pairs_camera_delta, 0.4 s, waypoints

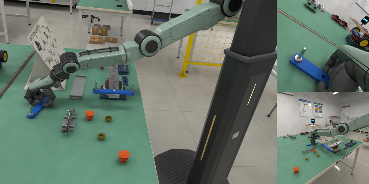R -437 65 1096, -15 86 48, -98 -19 4, 13, tips 22 33 128, 23 77 130, 8 53 86, -13 49 77. Base. Camera 1432, 11 -87 -48

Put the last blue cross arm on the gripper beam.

position x=+1 y=-9 z=-5 rotation rx=+0.0 ry=+0.0 rz=+0.1 grip=-13 thumb thumb_x=+2 thumb_y=+15 thumb_z=-5 index index_x=+3 index_y=-15 index_z=-6 middle middle_x=+0 middle_y=+0 middle_z=-6 ring ring_x=+0 ring_y=+1 ring_z=-5 | base forward=+0 left=+0 turn_left=+0.0
